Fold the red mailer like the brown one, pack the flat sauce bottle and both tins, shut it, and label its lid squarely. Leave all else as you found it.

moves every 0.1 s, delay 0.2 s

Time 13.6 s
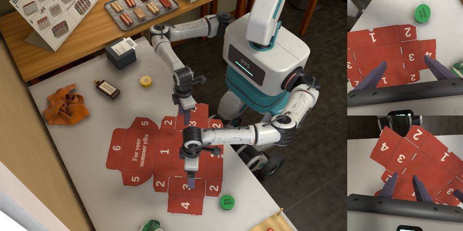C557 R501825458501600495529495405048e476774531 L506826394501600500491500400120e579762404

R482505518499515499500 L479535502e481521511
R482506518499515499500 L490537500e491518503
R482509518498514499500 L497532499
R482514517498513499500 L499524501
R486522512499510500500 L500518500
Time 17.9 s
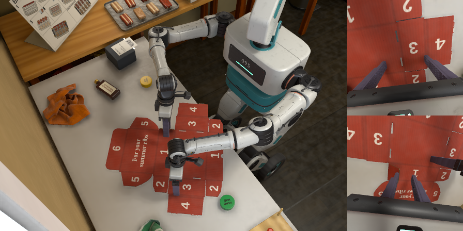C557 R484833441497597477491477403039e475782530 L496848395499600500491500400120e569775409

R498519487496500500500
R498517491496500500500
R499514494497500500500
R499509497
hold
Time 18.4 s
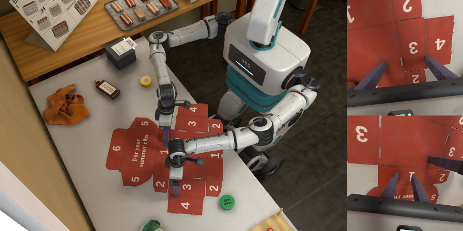C557 R484843436497595470491470405039e475787530 L496848395499600500491500400120e569775409

hold
R499502499
R499497500501500499500
R499491503503500499500
R499486506504500500500
R499484509505500500500
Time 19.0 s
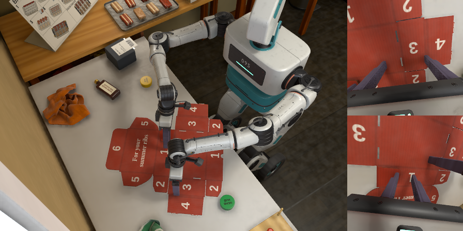C557 R484842437497596471491471405039e475786530 L496848395499600500491500400120e569775409

R500486513505500499500
R500488516505500499500 L500517500
R500491519505500499500e498488507 L500509500
R500494520505500499490 L501498500500500499460
R499500522507500496500 L507484502501497500460
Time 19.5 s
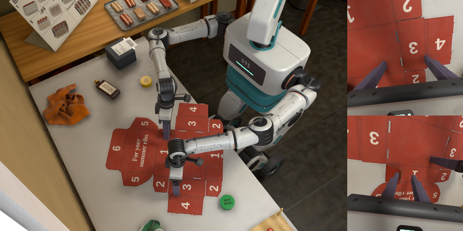C557 R484834445498598479491479403039e475780532 L496848395500600500491500400120e569775409

R497505523509499493500 L513471504501493502460e522476487
R494512519509499492500 L520471506501490503500e530472483
R491518513509499492500 L524478508502488503460
R490520508507499494500 L522485507502489502460
R492517503505500496500 L517488506502492502460
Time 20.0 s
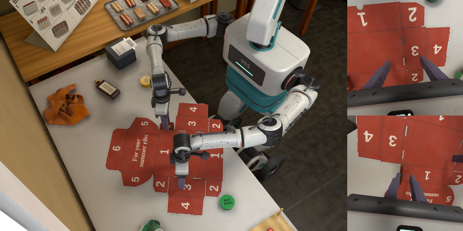C557 R482837455510599494491495401029e474781534 L504837398496600501505501400080e581765402

R495509501 L509493504501495501500
hold
hold
R500501500500500500470
R500501500
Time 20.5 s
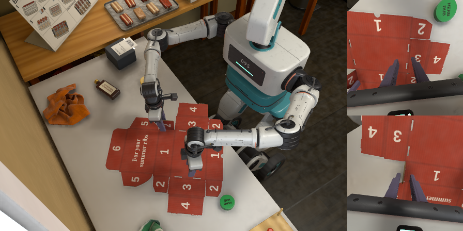C557 R480842456514599499491500400029e475784532 L508833399494600502514503401040e587762399

hold
hold
hold
hold
hold
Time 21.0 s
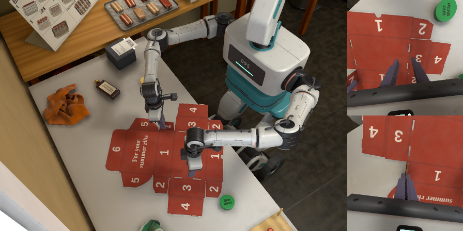C557 R480842456514599499491500400002e475784532 L508833399494600502514503401040e587762399

hold
hold
hold
R501500501
R501499502
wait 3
R495500502500497500500 L503500501500499500500
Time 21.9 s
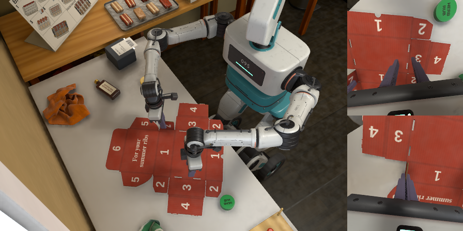C557 R480842457514599499491500400002e474784532 L508833399494600502514503401040e587762399

R489500505500493500500 L506499502501497500500
R484500507500489500500 L509498502501495501500
R481500507500486500500 L510497503501495502500
R480500506500484501500 L511498504501494502500
R482500504500484501500 L511498504501494501500
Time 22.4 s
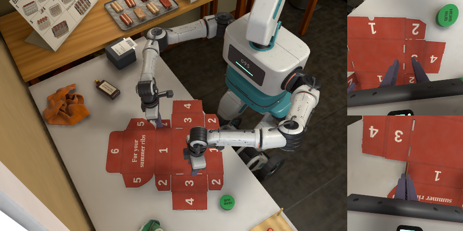C557 R473842460514599501507500400002e474784533 L512833400492600503520504402040e592761397

R484500501500484500500 L511498504501494501500
R486500498500484500500 L511498504501494501500
R488500495500484501500 L512498504501494501500
R490501493500484501500 L512498504501495501500
R492500491500484501500 L511498504501495501500e514495498
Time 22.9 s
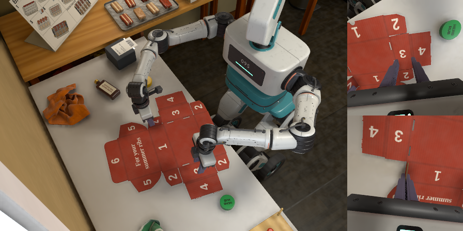C557 R464842459513599506540500408002e476783528 L519831403489599503532507405040e600760394

R494500489500485501500 L511498504501494501500
R496500488500487500500 L509498503501495501500
R498500490499490500500 L507498502501496501500
R499500494499494501500
L501500501
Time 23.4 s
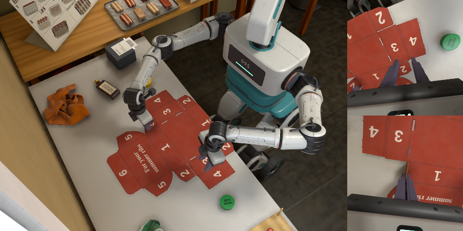C557 R462842454511599508560500420002e481782519 L524830404486599504540509409040e607758393

R499500500500500500500
hold
hold
R501498499497500504500 L500498498501504502500
R502495500494500508500 L500497495502509505500
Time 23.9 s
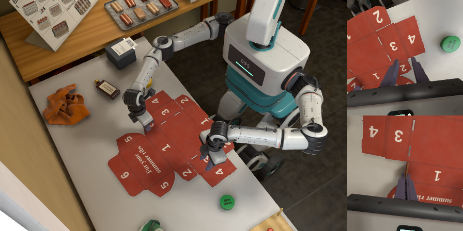C557 R462842454511599508561500421002e481782518 L524830404487599504540509409040e607758393

R503493501491500512500 L501495493503512507500
R504493502489500514500 L501495492503515508500
R505493504488500514500 L500494491504516509500
R506494504488500515500 L499494491504516509500
R507494504488500515500 L499495491504516509500
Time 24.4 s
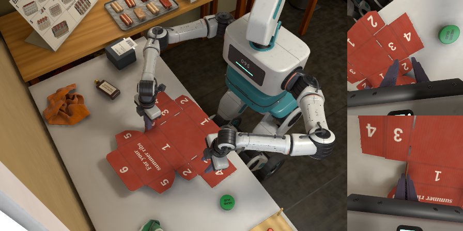C557 R463838455488599491560500420002e474780535 L524828401476596514516518403040e615764390

R507495505488499515500 L499495492504516509500e510509497
R507496505488499515500 L499495493504516509500
R507496506488499515500 L498495494504516509500
R507497506488500515500 L497496494504516509500
R508498506489500515500 L496496494503516509500
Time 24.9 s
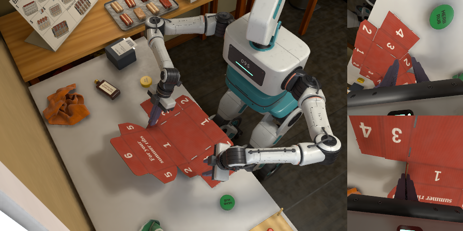C557 R467835457461587470561500421002e471780549 L523825397467589531482526405040e619770388

R508499505489500515500 L496496495503515509500
R508499506488499516500 L495496497504515509500
R507499506488500516500 L494497497504516509500
R507500506489500515500 L493497498504516509500
R506500504491499512500 L494498498503513508500
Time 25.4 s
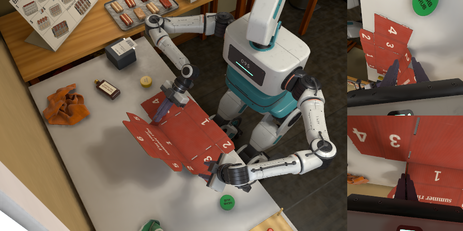C557 R472834461437560452560500420002e470784554 L520822394464579549447527419040e615776387

R505500503493499510500 L496498499502510506500
R505501501494500508500e501493488 L497499499502508505500e488501501
R506501501494500508500e505459472 L496499499502508505500
R506502502494500508500e514433456 L496498498502511506500
R502501504495501507500e524434450 L494498499503512507500
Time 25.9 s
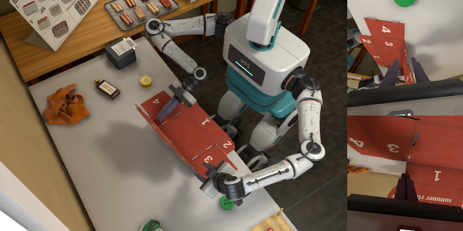C557 R475834462429543444561500421002e471781547 L518822394466573559432524431040e608778388

R498500505497501504500e521460467 L489505510502508505500
R497500503499501502500e509486487 L483512524
L480515530
L481516530
L481516530
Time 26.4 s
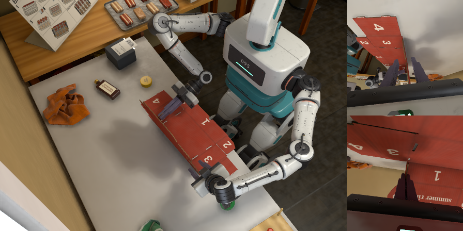C557 R475835464426535443561500421002e478762533 L510826403468569565422520440040e601782389

L481515529
L483513525e491502503
L487510520
L493505511500500500500
hold
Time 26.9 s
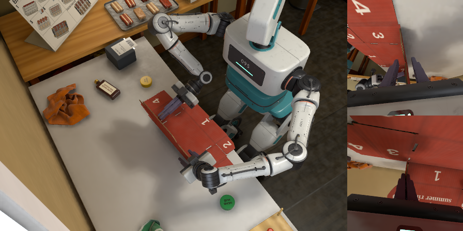C557 R475835464425535443561500420002e478762533 L502833416468569565422520440040e596784391

hold
L500503502500501499460
hold
hold
hold
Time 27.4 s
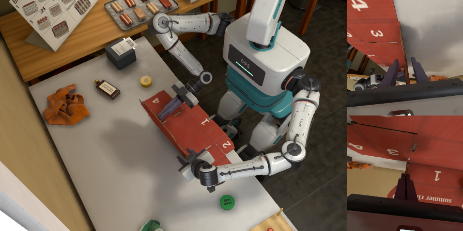C557 R475835464425535444560500420002e478762533 L502833417468568565422521441034e596785391

L500503502499500499500
hold
hold
hold
R502500498499499500528
hold
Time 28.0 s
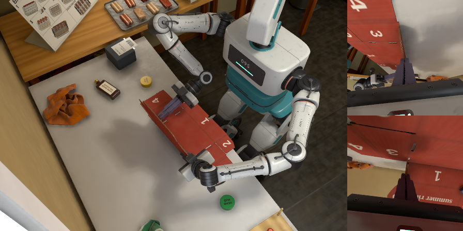C557 R475835464425535444560500420002e478762533 L502833417468568565423521440002e596785391

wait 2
R501500498
hold
R501498501501499499500 L501503501498501501500
R503494503504500495500 L502503502496501503500
R505490504508500491500 L504504503494500506500
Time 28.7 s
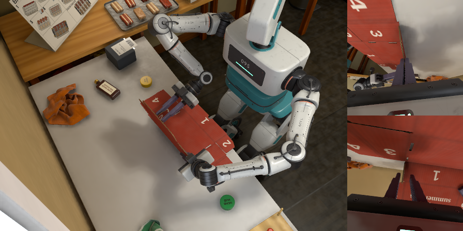C557 R476835464425535443561500420030e478762534 L502833417468568566423521440002e596785391

R508487506510500487500 L506504503492500508500
R512488508511500485470 L506505504492500508500
R517491509512500485500 L506505503493500507500
R521495509512500485500 L504505502495501504500
R527499511512500484500 L503506501497501501500
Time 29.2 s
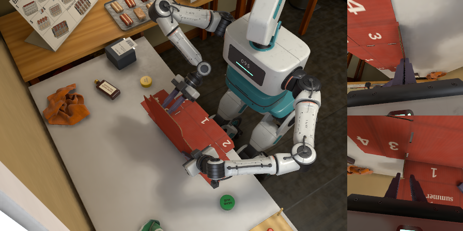C557 R480829467435558451561500420030e480749547 L504832419458570558421503439003e607785388

R531503512512500484500
R532504513512500485500
R533505513512500485500e505493499 L501506500499500499500
R534505513512500484500e504495497
R537506514512500485500 L501504499500500500500
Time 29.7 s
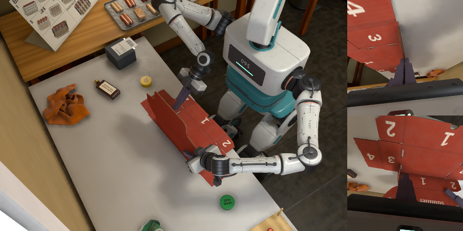C557 R496829473456583466561500421000e483743550 L504832419456570556421499439002e609785387

R542509515511500487500 L502502498501500501500
R548512515509500488500 L503498497503500502500
R550513515508500490500e507498475 L504494496504500503500
R543517513506500493500e508499474 L503491496505500504500
R527525508503500495500e504506477 L503492497504500504500
